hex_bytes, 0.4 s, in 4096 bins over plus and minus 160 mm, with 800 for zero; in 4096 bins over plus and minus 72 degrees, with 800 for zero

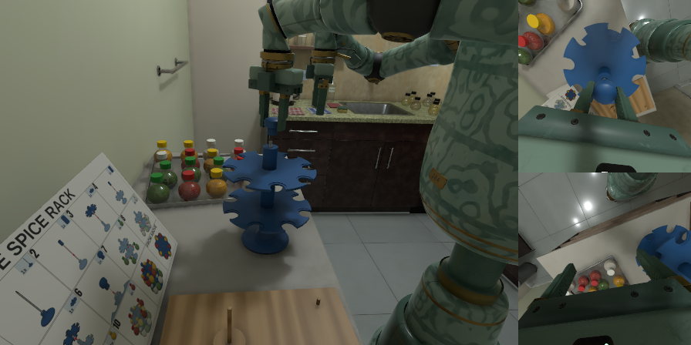R 181 188 880, 0 100 0, -7 0 -100, 110. L 39 187 666, 0 100 0, 80 0 -60, 37. Base. Camera 510, 2 42 91, 100 -4 0

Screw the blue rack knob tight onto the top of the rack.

8008008008008008000007EE801839800800800FFE800800800
